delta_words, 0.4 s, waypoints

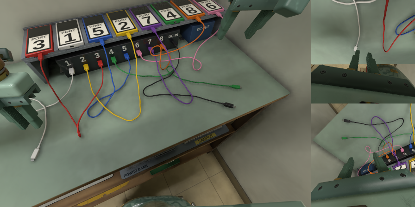R 184 190 316, -1 97 26, -100 0 -5, 55. L -296 312 145, 3 97 -26, 100 0 10, 21. Base. Head -3 57. Camera 1222, 0 84 54, 100 0 0

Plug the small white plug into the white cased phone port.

R right 0 tipaway 0 L left 24 down 32 near 34 cw 4 B500500500 E500500
